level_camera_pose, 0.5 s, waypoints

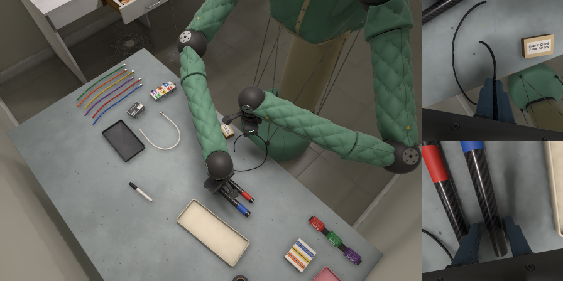R 3 1045 377, 0 100 0, -69 0 -72, 37. L 109 944 558, 1 100 0, -11 0 99, 3. Camera 1072, -2 87 49, 100 3 0
R501761344500600500431500428037 L527736389501600500489500599003

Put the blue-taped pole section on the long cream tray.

R501764344500600500431500428000 L527736390501600500489500599000
